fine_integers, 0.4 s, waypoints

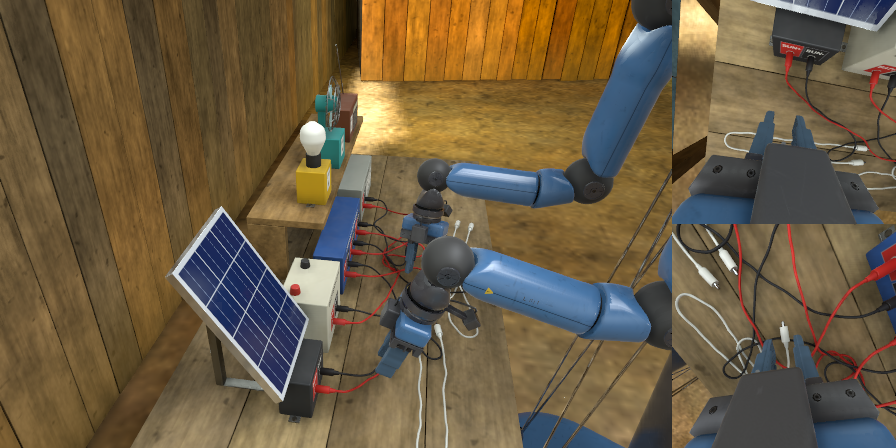R 470 -144 54, 9 25 -96, 94 -33 0, 28. L 511 223 124, 35 0 -94, 1 -100 0, 28. Base. Camera 482 859 769, 15 -84 -51, -99 -17 -1
47049,-14433,5382,-24243,-17134,-3240,2822,51092,22307,12445,30911,115,5597,2822,0,0,0

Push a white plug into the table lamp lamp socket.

47401,-13967,1916,-25088,-17242,-2019,2822,51128,22338,12416,30906,117,5592,2822,-12,-3,1
